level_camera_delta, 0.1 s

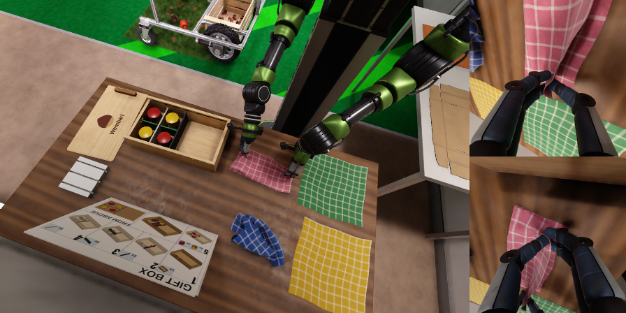R 92 766 381, -8 98 -21, 6 21 98, 0, tips 0 -5 145, 12 4 146, -12 3 147. L 269 766 286, -17 91 -37, 30 41 86, 0, tips 0 6 146, 12 -3 148, -12 -2 147. Base. Camera 813, 6 91 41, 100 -7 0

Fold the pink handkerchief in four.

R504511508498502500500t500515492i500488495m500488494 L502511508499503499500t500483492i500514494m500513494 B500500500
